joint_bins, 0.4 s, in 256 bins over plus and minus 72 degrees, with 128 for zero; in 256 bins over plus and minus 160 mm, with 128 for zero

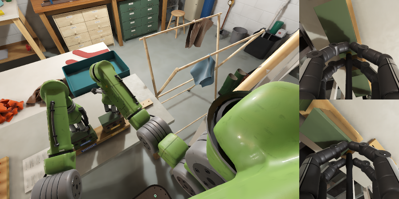R joints -10 4 64 48 115 153 169, 548 -116 1008, 0 0 -100, 73 -68 0, 0, tips 19 -8 145, 18 6 144, -18 13 146, -18 -13 146. L joints -17 5 63 45 63 -151 -120, 541 58 1007, 0 -1 -100, 94 -33 0, 0, tips 18 8 145, 18 -7 144, -18 -13 146, -18 13 146. Torso joints 778. Base. Camera 98 -41 1618, 52 -34 -78, -54 -84 0

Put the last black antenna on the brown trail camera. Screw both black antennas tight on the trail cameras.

128 128 128 128 128 128 128 48 128 118 130 128 139 131 128 139 130 128 117 130 128 128 128 128 128 128 128 48 128 137 130 128 118 131 128 117 130 128 140 130 128 128 128 128
